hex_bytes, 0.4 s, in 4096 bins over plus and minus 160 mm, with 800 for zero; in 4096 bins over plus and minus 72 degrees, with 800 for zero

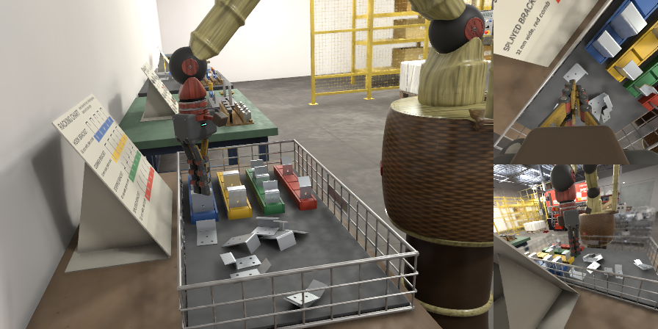R -125 350 915, 2 100 -3, 60 1 80, 0. Base. Camera 500, -2 31 95, 100 6 0

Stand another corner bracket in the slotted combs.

82986D80C87376F4F99D2800800800
